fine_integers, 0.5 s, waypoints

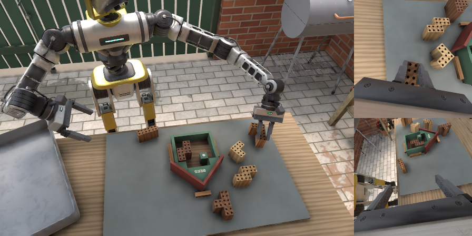R 423 -167 239, 12 71 -70, 99 -17 -1, 110. L 587 483 94, 50 -28 -82, -48 -88 0, 28. Base. Camera 1018 -58 916, -60 22 -77, 33 94 2
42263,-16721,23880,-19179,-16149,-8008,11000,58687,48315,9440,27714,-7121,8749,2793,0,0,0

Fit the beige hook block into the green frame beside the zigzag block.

42233,-16743,23895,-19178,-16144,-8008,11000,56987,43699,16833,30002,357,9353,55,-3,-1,-4
